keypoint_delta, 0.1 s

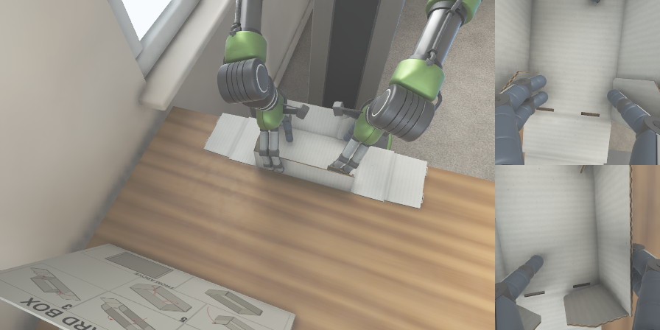R 13 674 459, 18 94 -30, -35 -22 -91, 86, tips 0 -53 144, 12 51 147, -12 49 146. L 151 673 448, -35 94 4, 36 9 93, 77, tips 0 48 145, 12 -47 147, -12 -46 147. Base. Camera 704, -9 84 53, 99 10 0

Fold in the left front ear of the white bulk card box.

R501509503495500487499494497t500502501i500499500m500498500 L540494476500503500495495489t500505500i500498499m500500500 B500500500
